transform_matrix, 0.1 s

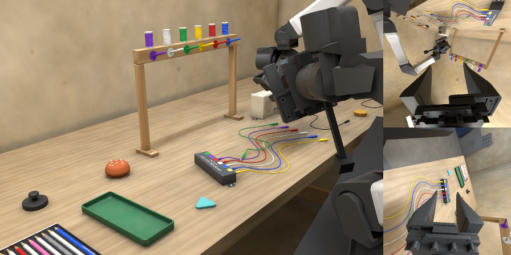R 361 -143 175, -1 89 -46, 52 40 75, 45. L 215 119 230, 51 -83 -23, 76 56 -33, 75. Camera 21 794 428, 52 -79 -33, -84 -54 -4
right matrix: -0.852 0.523 -0.015 0.361 0.228 0.397 0.889 -0.143 0.471 0.755 -0.457 0.175; gripper: 0.045
left matrix: -0.397 0.760 0.514 0.215 0.004 0.561 -0.828 0.119 -0.918 -0.327 -0.226 0.230; gripper: 0.075

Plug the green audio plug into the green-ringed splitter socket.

right matrix: -0.980 0.190 -0.064 0.381 0.053 0.555 0.830 -0.130 0.193 0.810 -0.554 0.163; gripper: 0.039
